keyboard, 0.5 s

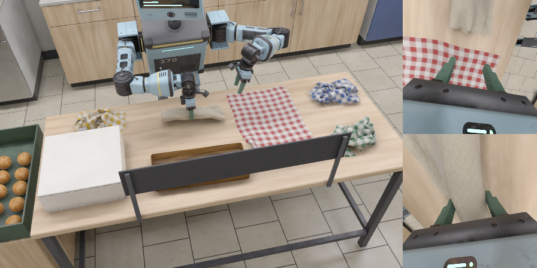R -100 1327 1455, 1 100 1, 15 0 -99, 63. L 148 1232 1540, -25 97 -5, -19 0 98, 60. Base. Camera 1386, -2 71 70, 100 3 0

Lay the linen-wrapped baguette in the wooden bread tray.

R> a3 r29 s18 k2 l1 x3
